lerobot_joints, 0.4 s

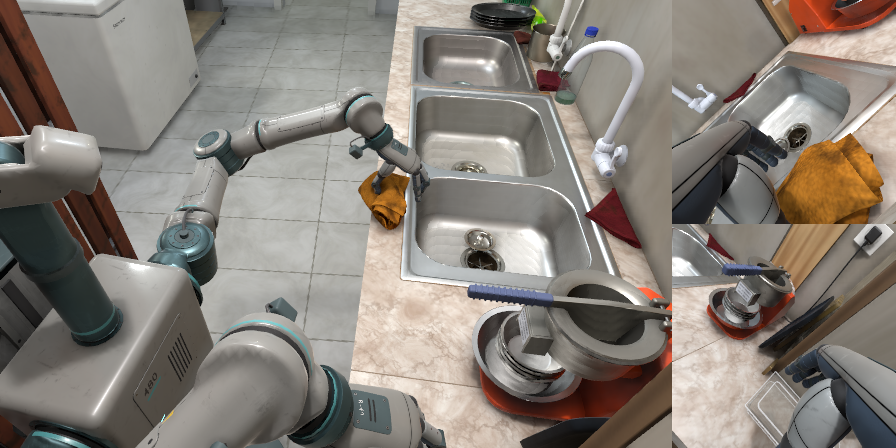R joints 155 43 68 104 87 93 -164, 460 -86 211, -1 -1 -100, 97 24 -1, 93, tips 15 -10 122, 21 103 119, 4 105 123, -13 105 119, -28 102 98. L joints 84 107 116 99 75 86 148, 432 536 39, 1 -1 -100, -100 2 -1, 80, tips 16 4 120, 21 -90 123, 4 -91 123, -12 -90 120, -28 -90 104. Torso joints 593. Camera 454 -269 725, -15 69 -71, 98 22 0
{"right_j1.pos": 155.2, "right_j2.pos": 43.3, "right_j3.pos": 68.0, "right_j4.pos": 103.9, "right_j5.pos": 87.2, "right_j6.pos": 92.7, "right_j7.pos": -164.5, "right_grip.pos": 100, "right_thumb_x.pos": 14.8, "right_thumb_y.pos": -9.7, "right_thumb_z.pos": 122.0, "right_index_x.pos": 21.3, "right_index_y.pos": 103.4, "right_index_z.pos": 119.1, "right_middle_x.pos": 3.9, "right_middle_y.pos": 105.1, "right_middle_z.pos": 122.9, "right_ring_x.pos": -12.5, "right_ring_y.pos": 105.4, "right_ring_z.pos": 119.5, "right_little_x.pos": -28.4, "right_little_y.pos": 101.5, "right_little_z.pos": 98.4, "left_j1.pos": 84.4, "left_j2.pos": 106.6, "left_j3.pos": 115.6, "left_j4.pos": 99.3, "left_j5.pos": 75.1, "left_j6.pos": 86.4, "left_j7.pos": 147.9, "left_grip.pos": 86, "left_thumb_x.pos": 15.6, "left_thumb_y.pos": 4.2, "left_thumb_z.pos": 120.3, "left_index_x.pos": 21.3, "left_index_y.pos": -90.2, "left_index_z.pos": 122.6, "left_middle_x.pos": 3.7, "left_middle_y.pos": -90.6, "left_middle_z.pos": 123.2, "left_ring_x.pos": -12.2, "left_ring_y.pos": -90.0, "left_ring_z.pos": 119.7, "left_little_x.pos": -27.8, "left_little_y.pos": -90.2, "left_little_z.pos": 103.8, "t1.pos": 592.6}

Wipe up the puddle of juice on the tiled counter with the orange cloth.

{"right_j1.pos": 155.2, "right_j2.pos": 43.3, "right_j3.pos": 68.0, "right_j4.pos": 104.0, "right_j5.pos": 87.1, "right_j6.pos": 92.7, "right_j7.pos": -164.4, "right_grip.pos": 100, "right_thumb_x.pos": 14.8, "right_thumb_y.pos": -9.7, "right_thumb_z.pos": 122.0, "right_index_x.pos": 21.3, "right_index_y.pos": 103.4, "right_index_z.pos": 119.1, "right_middle_x.pos": 3.9, "right_middle_y.pos": 105.1, "right_middle_z.pos": 122.9, "right_ring_x.pos": -12.6, "right_ring_y.pos": 105.3, "right_ring_z.pos": 119.5, "right_little_x.pos": -28.4, "right_little_y.pos": 101.5, "right_little_z.pos": 98.4, "left_j1.pos": 85.4, "left_j2.pos": 102.1, "left_j3.pos": 124.1, "left_j4.pos": 94.7, "left_j5.pos": 68.4, "left_j6.pos": 99.0, "left_j7.pos": 143.5, "left_grip.pos": 76, "left_thumb_x.pos": 14.8, "left_thumb_y.pos": -5.4, "left_thumb_z.pos": 122.5, "left_index_x.pos": 20.7, "left_index_y.pos": -91.1, "left_index_z.pos": 122.1, "left_middle_x.pos": 3.7, "left_middle_y.pos": -90.5, "left_middle_z.pos": 123.2, "left_ring_x.pos": -12.1, "left_ring_y.pos": -90.3, "left_ring_z.pos": 119.6, "left_little_x.pos": -27.8, "left_little_y.pos": -90.4, "left_little_z.pos": 103.9, "t1.pos": 592.7}
